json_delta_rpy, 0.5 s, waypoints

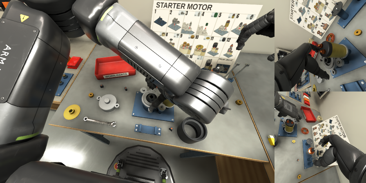R 460 -272 1064, 0 0 -100, 56 83 0, 62, tips 15 8 124, 23 85 125, 6 86 125, -10 40 66, -21 39 59. L 359 1 923, 1 44 -90, -100 -5 -4, 96, tips 15 12 123, 22 -102 125, 6 -101 126, -10 -40 66, -22 -39 60. Base. Camera 139 11 1267, 53 12 -84, 17 -98 -3

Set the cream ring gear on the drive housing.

{"right": {"position": {"x": -0.2, "y": 0.1, "z": 0.1}, "thumb": {"thumb_x": 0.1, "thumb_y": 0.1, "thumb_z": 0.0}, "index": {"index_x": -0.3, "index_y": 0.1, "index_z": 0.1}, "middle": {"middle_x": -0.7, "middle_y": 0.3, "middle_z": 0.0}, "ring": {"ring_x": 0.0, "ring_y": 0.1, "ring_z": 0.1}, "little": {"little_x": 0.6, "little_y": 0.3, "little_z": -0.9}}, "left": {"position": {"x": 16.0, "y": 9.0, "z": 1.4}, "rotation": {"roll": -1.2, "pitch": -0.1, "yaw": 2.2}, "grip": 0.99, "thumb": {"thumb_x": 0.0, "thumb_y": -6.6, "thumb_z": 1.9}, "index": {"index_x": 1.1, "index_y": 1.1, "index_z": 1.0}, "middle": {"middle_x": 0.7, "middle_y": -0.2, "middle_z": 0.3}, "ring": {"ring_x": 0.0, "ring_y": 0.0, "ring_z": -1.0}, "little": {"little_x": 0.6, "little_y": -0.5, "little_z": -1.0}}}
